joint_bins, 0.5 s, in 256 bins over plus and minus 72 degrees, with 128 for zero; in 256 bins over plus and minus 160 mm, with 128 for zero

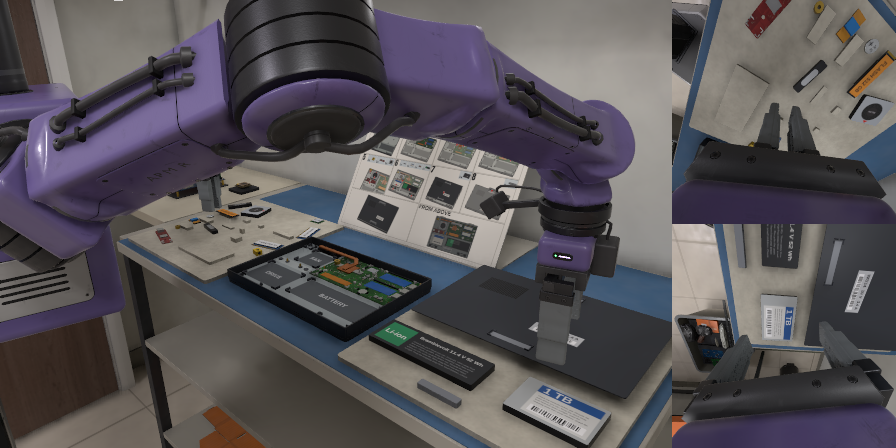R joints 130 50 30 80 97 83 -133, 555 -407 116, 0 0 -100, 87 50 0, 94. L joints 144 96 35 128 -58 -113 19, 376 384 89, 1 -1 -100, 79 61 0, 16. Torso joints 699. Base. Camera 94 -742 445, 44 83 -35, 87 -48 -4

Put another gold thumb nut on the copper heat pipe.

128 128 128 128 128 128 128 255 110 156 152 123 123 115 169 44 128 128 128 128
